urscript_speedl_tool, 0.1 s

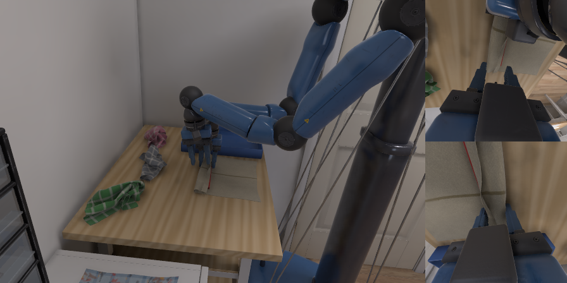R 16 568 955, 0 100 -1, -100 0 8, 40. L -10 487 841, 18 98 -1, 98 -18 -9, 42. Base. Camera 583, 3 44 90, 100 -6 0

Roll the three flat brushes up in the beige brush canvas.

speedl(in_tool([0.001, 0.000, -0.006, -0.18, -0.03, -0.02]), a=5) # right
rq_move(153) # right
speedl(in_tool([0.000, 0.000, 0.000, 0.00, 0.00, 0.00]), a=5) # left
rq_move(142) # left
set_base([0.000, 0.000, 0.00])
